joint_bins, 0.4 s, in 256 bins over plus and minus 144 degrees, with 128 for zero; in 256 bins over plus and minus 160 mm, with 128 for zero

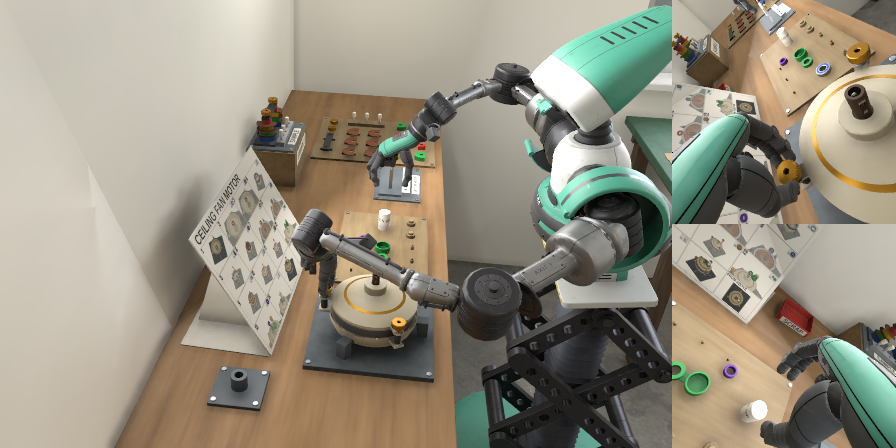R joints 103 76 -90 135 62 -73 62, 448 -215 150, 0 1 -100, 100 1 0, 56, tips 15 11 124, 24 82 125, 7 82 126, -10 40 66, -21 39 60. L joints 79 42 -62 72 105 -84 -64, 567 184 101, 0 1 -100, 1 100 1, 19, tips 14 -29 124, 24 -63 125, 6 -64 125, -10 -40 63, -21 -39 57. Torso joints 233. Base. Camera 456 1283 926, 7 -85 -52, -99 -10 3

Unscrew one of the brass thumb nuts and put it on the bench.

128 128 128 128 128 128 128 149 128 128 128 128 128 128 128 128 128 128 128 128 128 128 128 127 139 124 149 107 146 179 10 129 124 126 128 130 127 128 131 127 128 128 124 128 128 125 128 128 128 128
